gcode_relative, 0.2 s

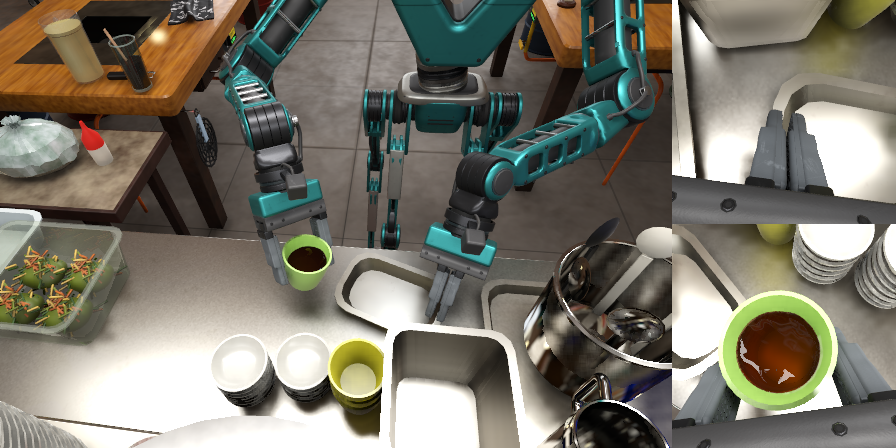R 596 -236 84, 53 25 -81, 63 -75 18, 69. L 620 -32 30, 60 -23 -77, -34 -94 1, 6. Camera 934 -116 591, -64 -12 -76, -13 99 -5

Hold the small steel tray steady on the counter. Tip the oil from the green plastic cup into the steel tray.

T1 G91 G1 X5.0 Y32.0 Z-2.9 A-1.8 B-0.2 C7.2 S65.2
T2 G91 G1 X0.0 Y-0.1 Z0.0 A0.0 B0.0 C0.0 S4.1
